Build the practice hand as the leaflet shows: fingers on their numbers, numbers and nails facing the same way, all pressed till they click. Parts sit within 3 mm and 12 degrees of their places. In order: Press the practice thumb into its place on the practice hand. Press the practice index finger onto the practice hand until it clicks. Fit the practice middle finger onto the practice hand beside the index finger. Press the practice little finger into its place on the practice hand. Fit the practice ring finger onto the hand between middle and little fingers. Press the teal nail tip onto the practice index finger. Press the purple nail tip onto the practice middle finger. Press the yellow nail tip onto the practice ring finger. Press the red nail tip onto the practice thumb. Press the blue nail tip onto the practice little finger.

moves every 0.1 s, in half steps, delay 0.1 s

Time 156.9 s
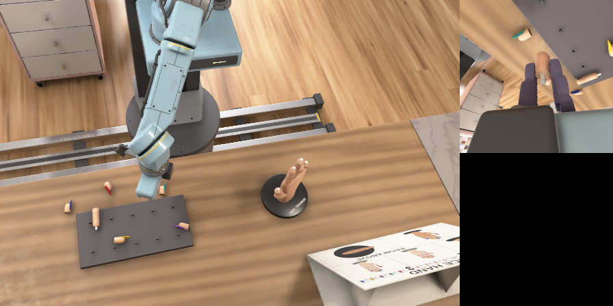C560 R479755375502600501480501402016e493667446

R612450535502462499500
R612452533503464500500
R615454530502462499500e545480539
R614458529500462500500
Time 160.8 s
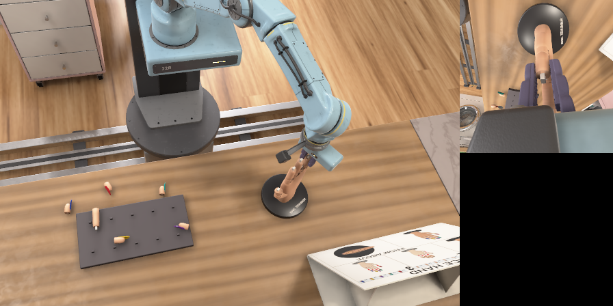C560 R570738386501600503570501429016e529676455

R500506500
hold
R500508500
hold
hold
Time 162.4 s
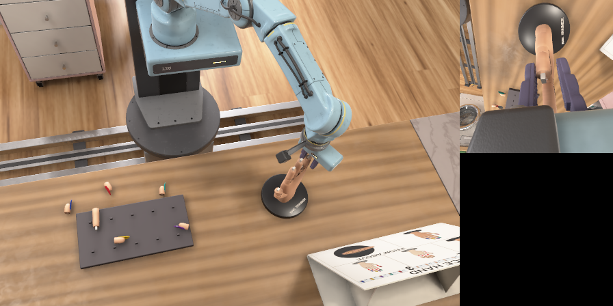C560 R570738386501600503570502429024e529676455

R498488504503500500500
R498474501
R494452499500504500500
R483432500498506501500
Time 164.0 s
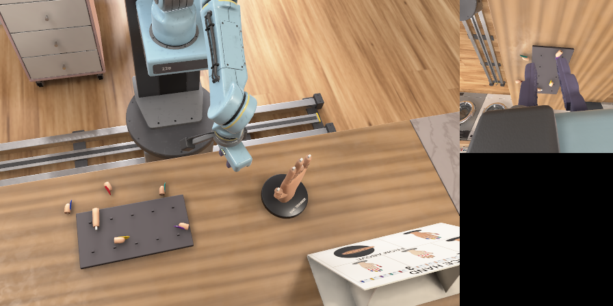C560 R513727378501600503549502413024e502658456

R393552481500514500500
R392552479498512501500e461520474
R397552480498512501500e462524471
R396556479498514501500e457530467
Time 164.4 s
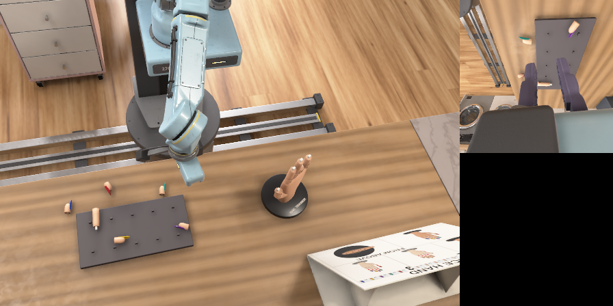C560 R490738374501600502540502409024e492661450

R394556480500514500500e451534466
R396558479500512500500e448540466
R396560479498512501500e447544467
R397562480498514501500e445550468
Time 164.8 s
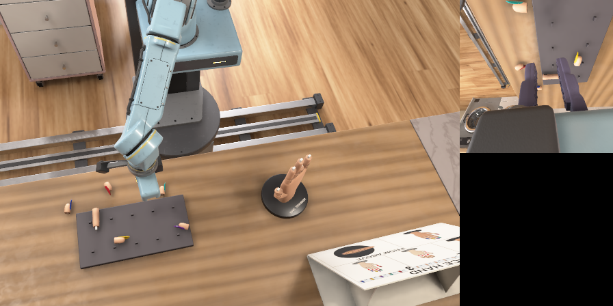C560 R467750369501600502531502405024e482669443

R397562480498514501500e442554468
R404562480497512500500e443556469
R421554483499510498500
R439544487500508500500
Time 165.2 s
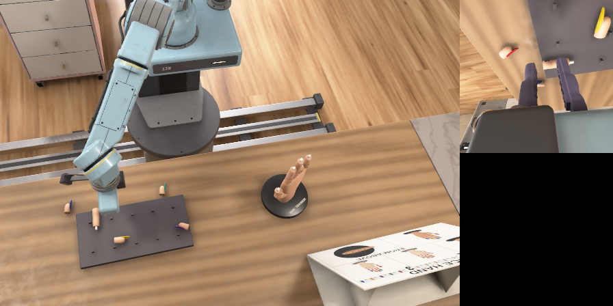C560 R445764365501600501521501402024e469681436

R460532492498506501500
R480518497
R494506499
hold
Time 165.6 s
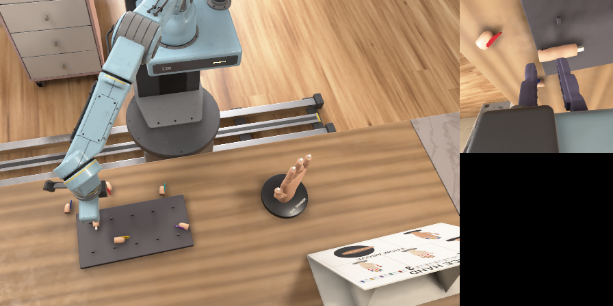C560 R435771363501600501517501401024e463688433

R500500500
hold
R500502500500500500540
R500504500500500500540
R500508500500500500540
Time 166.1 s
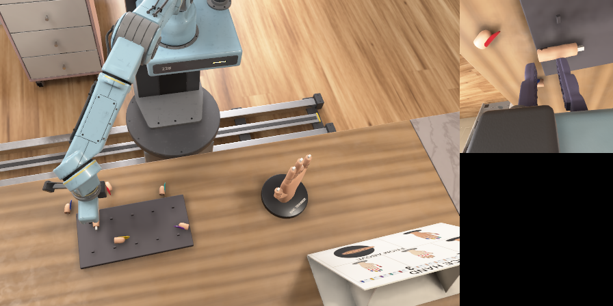C560 R435772363500600501517500401025e463688433

R499514498500500500532
R499520498
R500524500
R500520500
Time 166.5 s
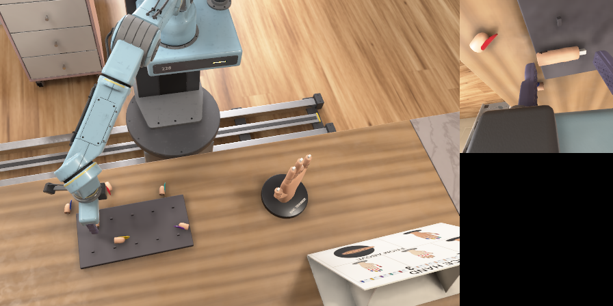C560 R435775363500600501517501401066e463690432

R500514500
R500508500
hold
hold
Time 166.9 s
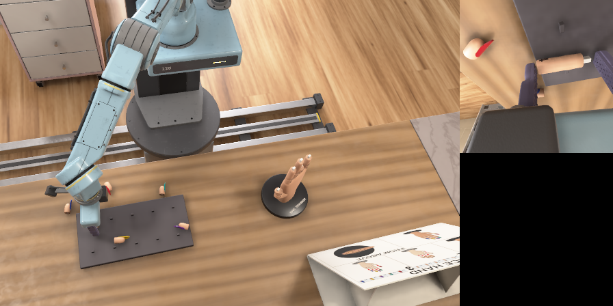C560 R435778363500600501517500401066e462692432

hold
R500500500500500500460
R500500500500500500460
R500500500500500500460
R500500500500500500490
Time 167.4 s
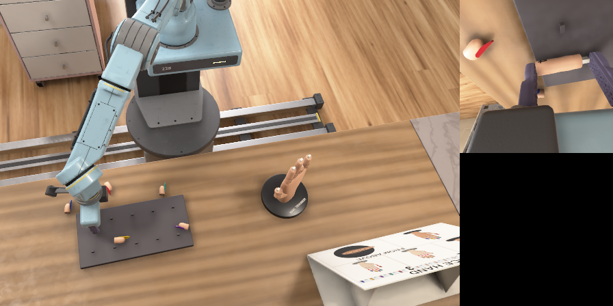C560 R435778363500600501517500401059e462692432

R500498500500500500490
R500494500500500500490
R500488500500506500500
R501482502500520500500
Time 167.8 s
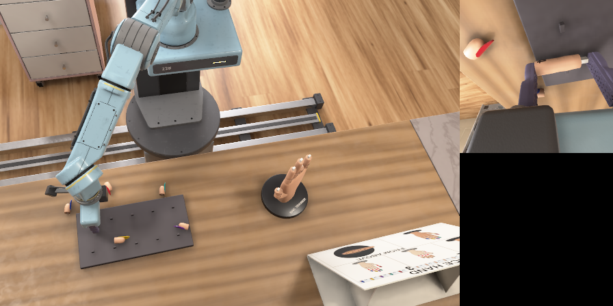C560 R435777363500600501517500401058e462691432

R504480502500534500500
R504480502500550500500
R505486504500560500500
R507490507500568500500e529496496
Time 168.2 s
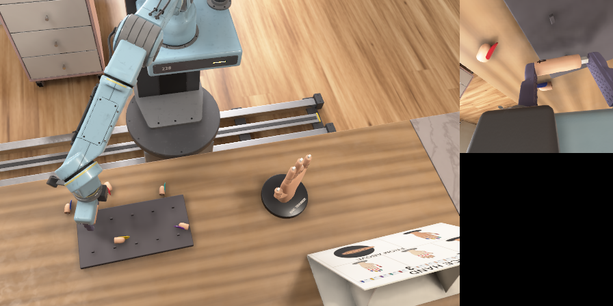C560 R435773363501600500492500400058e464689432

R509494509500572500500
R511498509500570500500
R510500510502570499500
R510504510502572499500
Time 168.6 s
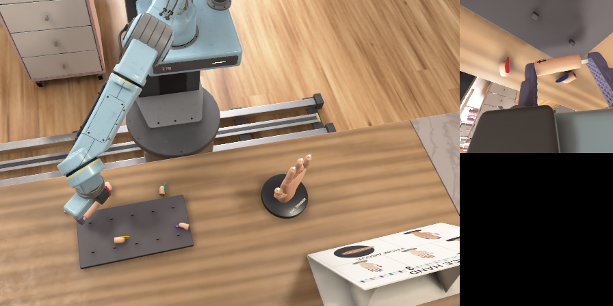C560 R437772365501600500443500418058e471688432

R509508509500572500500
R509510509501572502500
R509510509500570500500e534512493
R507512507500572500500
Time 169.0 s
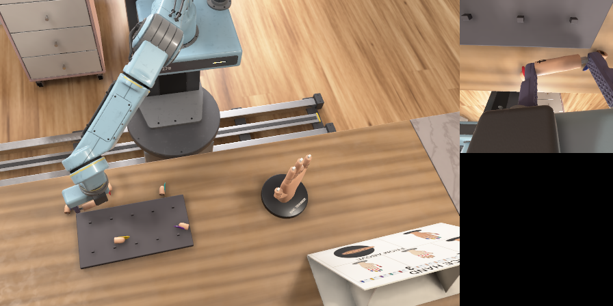C560 R439773367501600499409501459058e476688432

R506512505500572500500
R505512504500572500500
R505512504502570499500
R505514504502564499500
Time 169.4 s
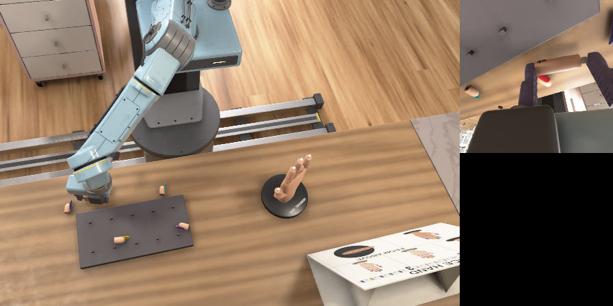C560 R441776368501600498401501513058e483691431

R502516503500556500500
R502518503500542500500
R501516502500528500500
R500512500500512500500
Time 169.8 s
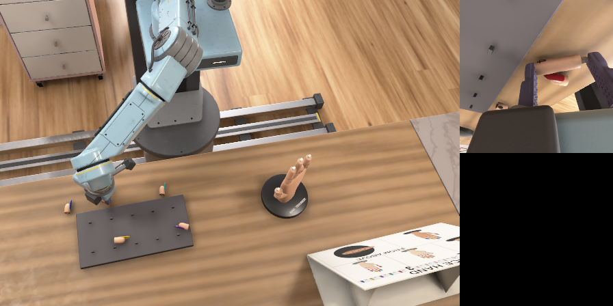C560 R441779369501600499415501553058e487695429

R500508500500504500500
hold
hold
R500502500500500500510
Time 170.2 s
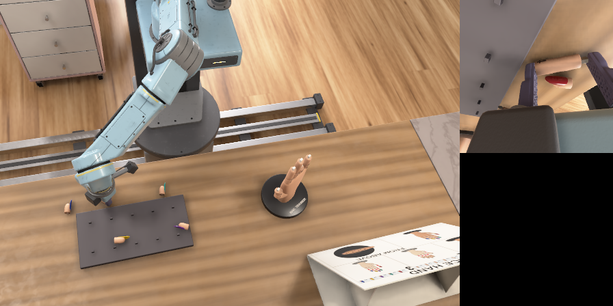C560 R441781369500600498419501558058e487696429

R500502500500500500508
hold
hold
R502498499
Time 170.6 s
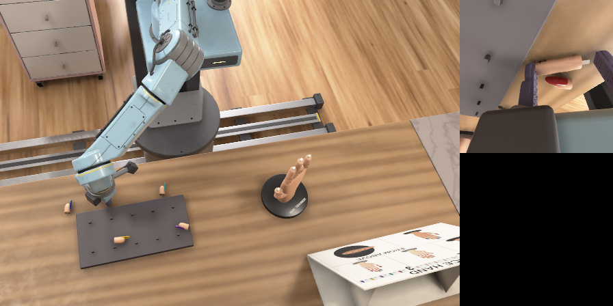C560 R441781369500600499419501558066e487697429

R505498496
R505494496
R503488498500498500500e506498501
R500480500499492498500e500490503
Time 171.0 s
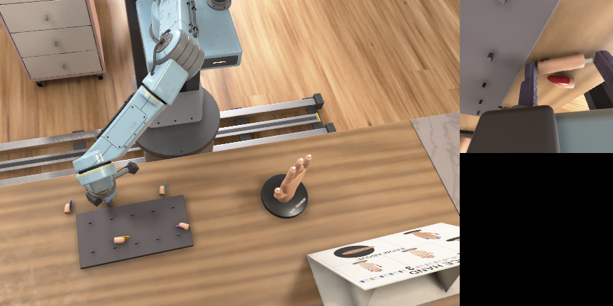C560 R442780369500600499419501558066e487696429

R498474501496482495500e491476509
R495470504493468493500
R495472506489452488500
R491476509485442486500
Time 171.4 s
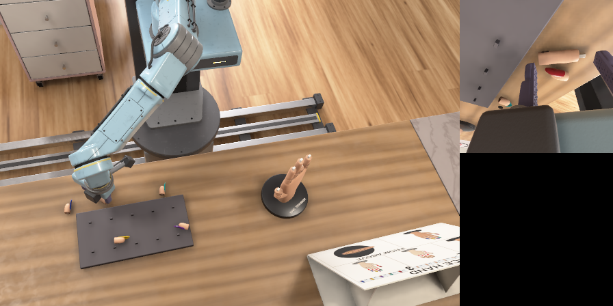C560 R442775369504600496411505546066e486692431

R488478511482438488500
R489482513479436491500
R488486514476434490500e445464522
R486490515474434491500
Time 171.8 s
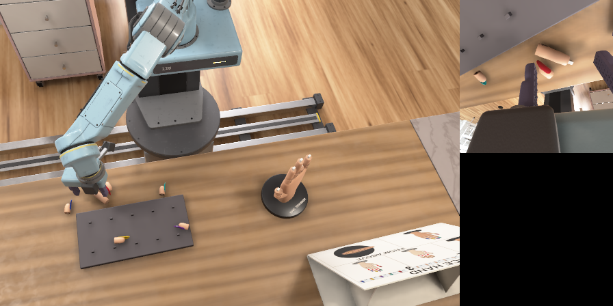C560 R440771371516598488401516500066e474681435

R486494515473436493500
R485496513471438494500
R485504513468440496500
R488510514469444498500
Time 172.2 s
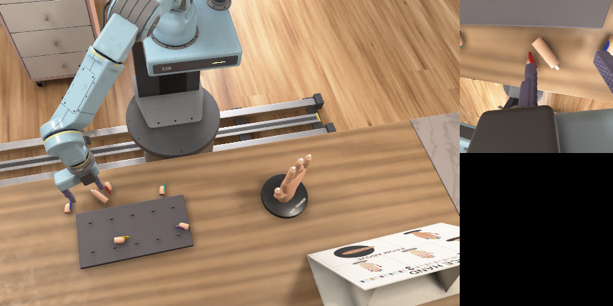C560 R437769374530593479415516450066e461676440

R491514509472452498500
R495516506477462499500
R498514504486478501500
R500510500493490500500
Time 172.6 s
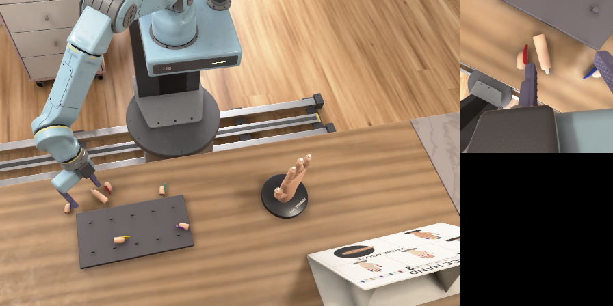C560 R434772376540588473439503421066e448675444

hold
hold
hold
R500502503500500500460
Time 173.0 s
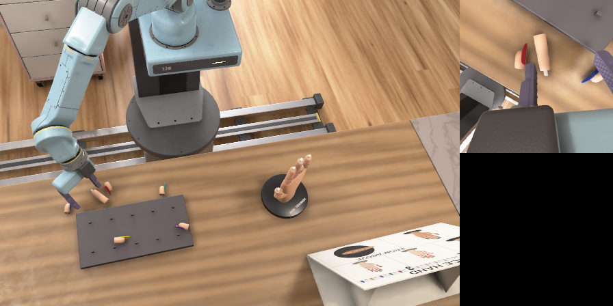C560 R434773376541587472442501418066e446676444

R498508504500500500460
R496514505501500502461
R497522507
R498526504e503512490
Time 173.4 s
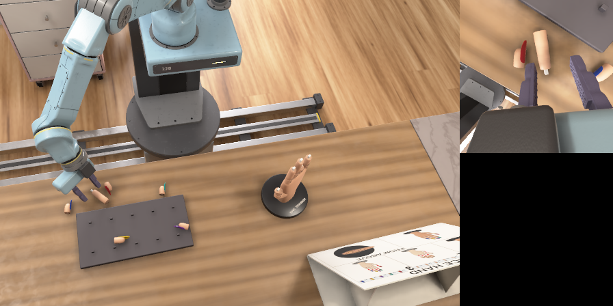C560 R434775377540587473443501418032e446676444

R500526500
R500522497
R499514498
hold
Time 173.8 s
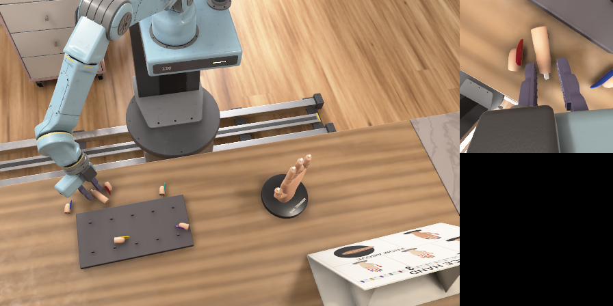C560 R434781377540587473443501418024e446680442

hold
hold
R500500500500500500476
hold
hold
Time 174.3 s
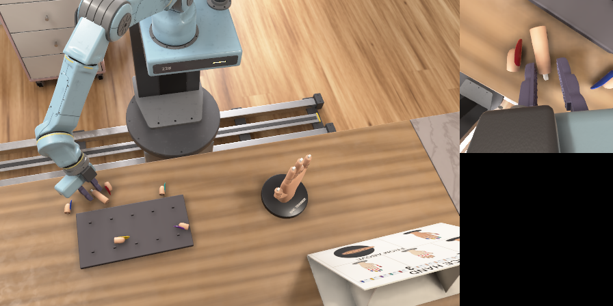C560 R434781377540587473443501418022e446680442

hold
hold
hold
R500496500
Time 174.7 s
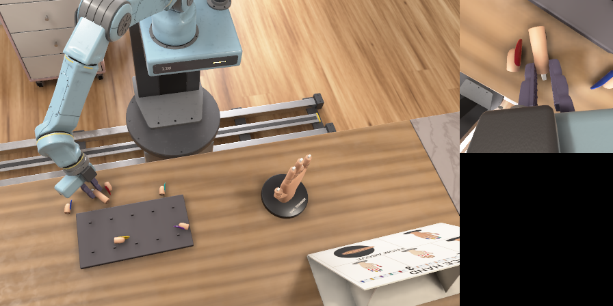C560 R434781377540587473443501418015e446680442

R502490499
R510476500496498505500
R523456501493494510500
R543434501488486514500
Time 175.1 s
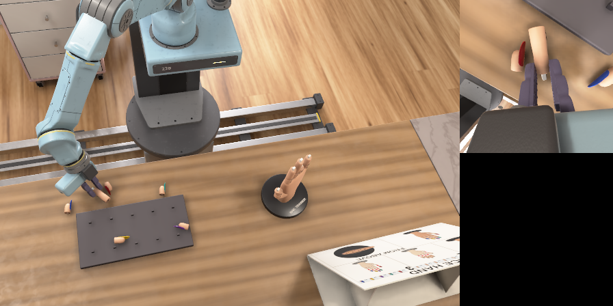C560 R435777377538588471443498418015e447678443

R562418497482480520500
R575412498480478527500
R582412500479476530500
R586412500479476530500
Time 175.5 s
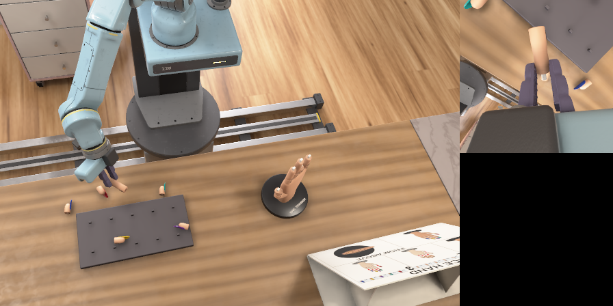C560 R449759377528589464458478412015e458662451

R589414500481476531500
R590416499483476532500e587448553
R593418499483476532500e589456555
R595422498483476532500e586464554
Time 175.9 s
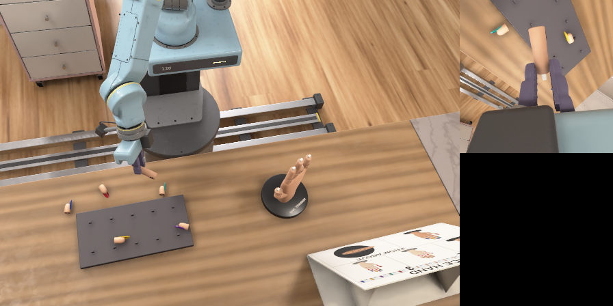C560 R469740377514588456483458411015e475648463

R590426499485478533500e573472551
R595428498487478534500e563476551
R596430500487478534500e555482546
R595434498487478534500e551488540
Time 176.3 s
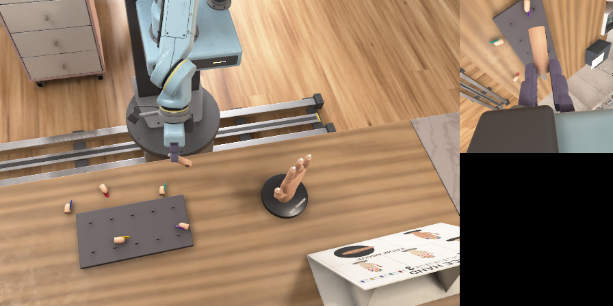C560 R489724377501585447510448415015e491642474

R598436499488478535500e555494535
R598440499490480534500
R603444500491480536500
R608448499491480539500
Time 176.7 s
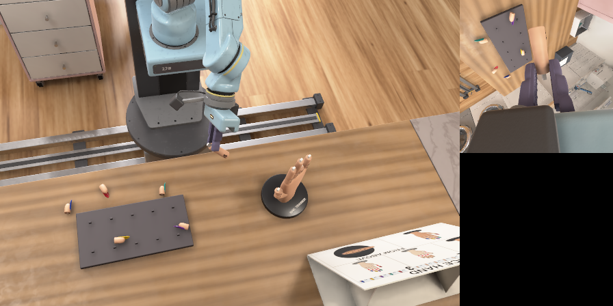C560 R511710376489579440537447423015e503640482

R615452499491480539500
R615462499494482539500
R615476499494482539500
R618492499495482541500e590550502
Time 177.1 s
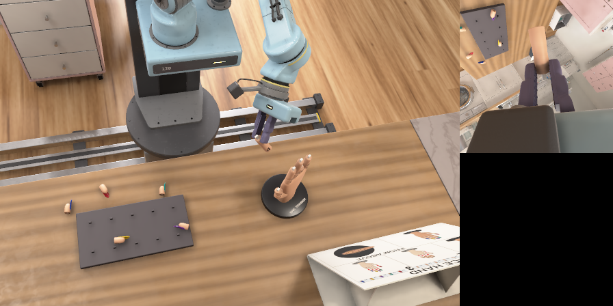C560 R536700376476571433562458434015e519645486

R613512500496484540500
R610534499498484541500
R595558498498486541500
R580574499496486540500
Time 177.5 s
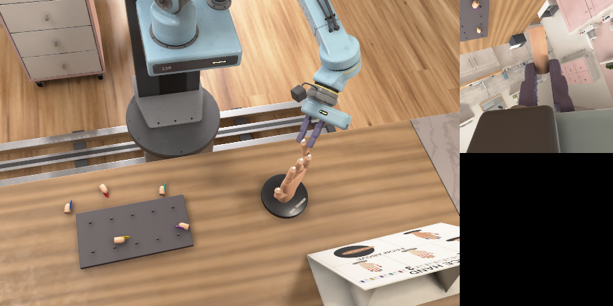C560 R561705376465560428579479443015e539658485

R562582500498488536500
R544576500500490527500
R524554500500494517500
R510532500500498510500
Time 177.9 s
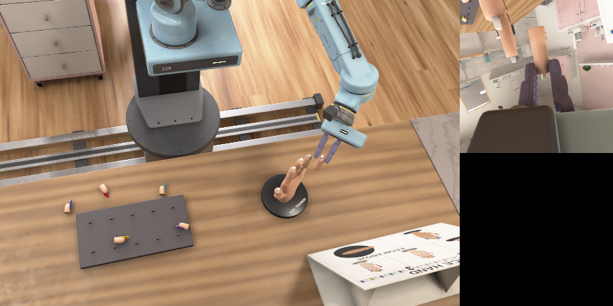C560 R573721376458550424587498450015e553674483

R503514500
hold
hold
R487500507
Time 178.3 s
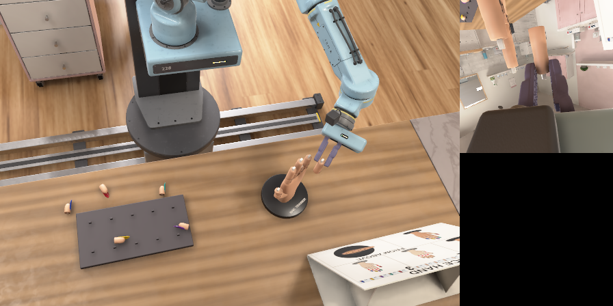C560 R574724376456548424587501450015e555677483

R475502513500504500500
R464504521501506502500
R463508524501506502500
R473512517
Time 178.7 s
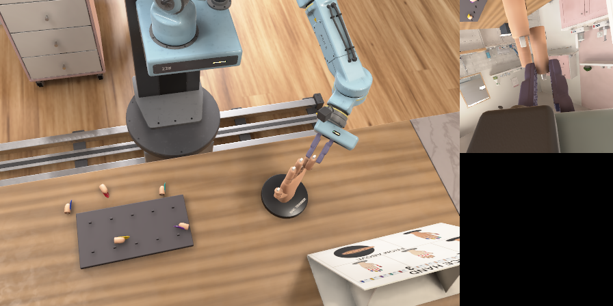C560 R568725379454548426585501448015e554674485

R487516507
R496516501
R498510501
R500506500
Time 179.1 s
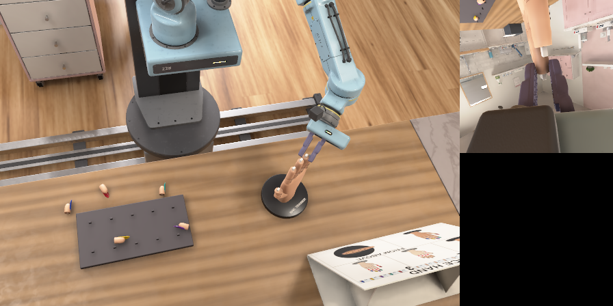C560 R565728381453548426585501447015e554673487

hold
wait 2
R500502500
R500508500
R500514500
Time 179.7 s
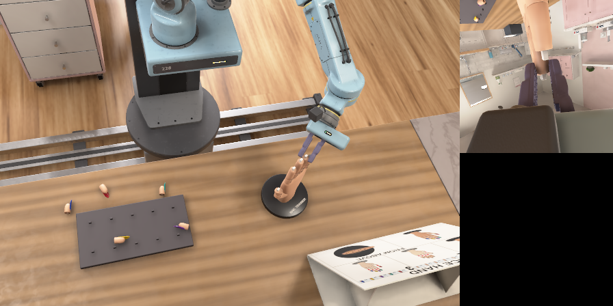C560 R565728381453548426585501447015e555673487

R500516500
R500518500
R500520500
hold
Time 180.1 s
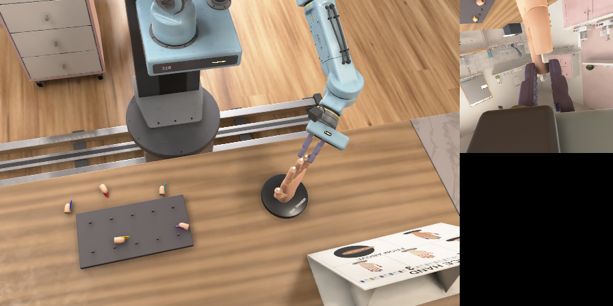C560 R565729381453547425585501447015e555674487

R500518500504502502500
hold
hold
R500506500503500500500
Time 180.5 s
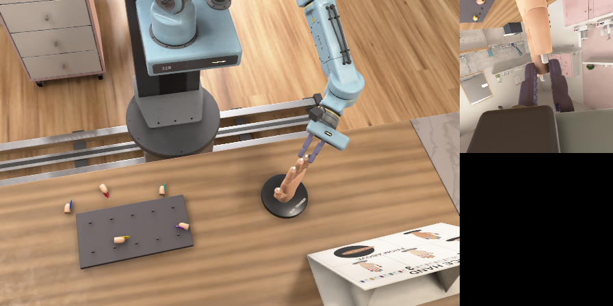C560 R565729381453547425585501447015e556675487

R498508501504500499500
R500510503
hold
hold
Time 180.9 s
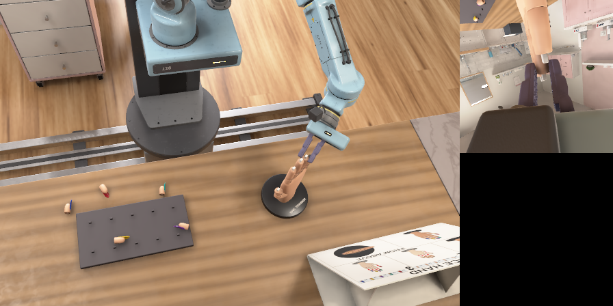C560 R565729381453547425585501447015e555674487

R500500500500500500500
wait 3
R500500500500500500510
R500500500500500500509
hold
hold
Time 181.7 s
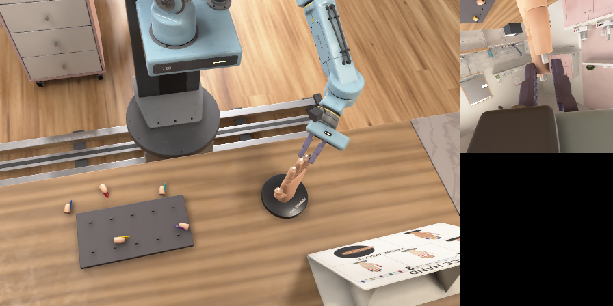C560 R565729381453547425585501447023e555674487

R500502500
R497504502503500500500
R496502505
R496492508500502497500
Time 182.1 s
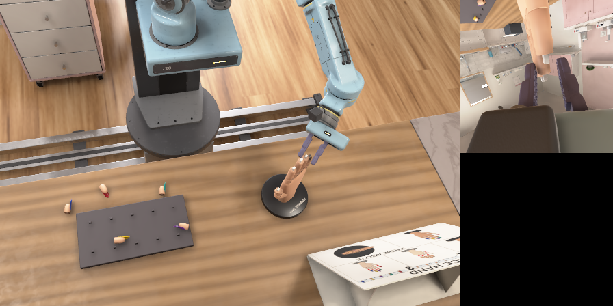C560 R565729381453548426585501447024e555674487

R495478511497504490500
R488462511492510479500
R473450507490516465500
R454450501486522453500
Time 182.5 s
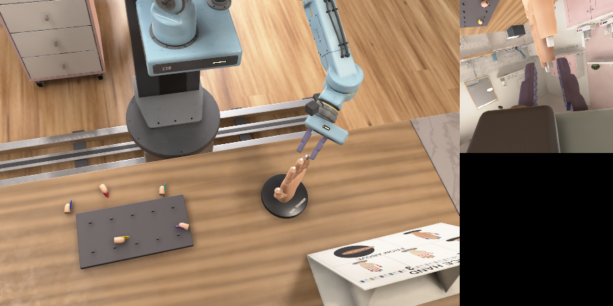C560 R564724383454550426582493444024e553669489

R432458497485528444500
R419482497485530442500
R410506495486532439500
R408528495488534439500
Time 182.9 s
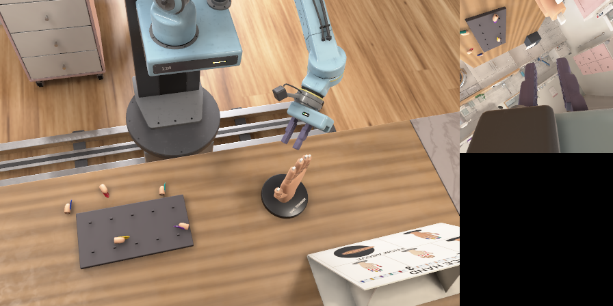C560 R550716383462558429561458433024e542657491

R410542495490536441500
R418550495491538443500
R418558495490540441500
R418562495492540441500
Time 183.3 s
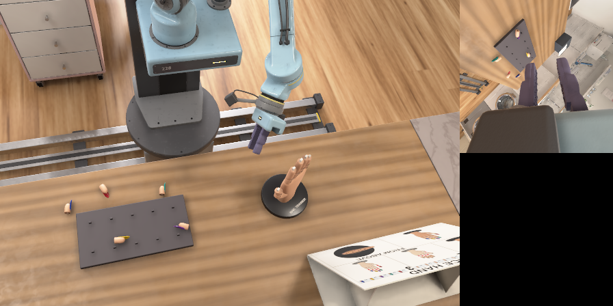C560 R531724382471567432516433427024e534652489

R422566497495540442500
R424566498496540444500
R429566497497542448500
R430564496500542448500
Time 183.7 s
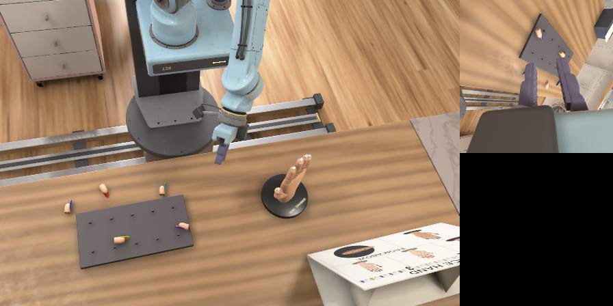C560 R514739381482574436464434434024e525651479

R436562497501540450500
R436560497502540452500
R439562497503540453500
R439562497505540455500
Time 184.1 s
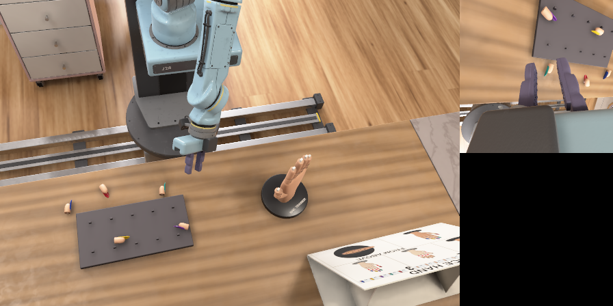C560 R499753381492579440424456452024e508651466

R437564498506540457500e401524445
R443560496505538459500e408528451
R450556496506534464500e409530459
R462542498506524474500e427526471
